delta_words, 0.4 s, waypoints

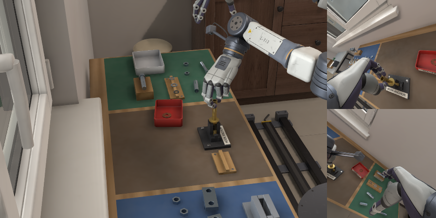R 149 574 1442, 0 100 0, -99 0 -14, 96, tips 15 -12 123, 21 106 124, 4 106 125, -13 107 122, -28 104 102. L 128 732 1203, 0 100 1, 67 -1 74, 15, tips 15 -32 124, 24 -61 125, 6 -62 126, -10 -43 56, -22 -41 51. Camera 867, -2 53 85, 100 3 0

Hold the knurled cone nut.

R down 1 tipaway 0 L up 1 tipnear 1 ccw 37 close 9t500495500i500503500m500505499r500502510l501502508
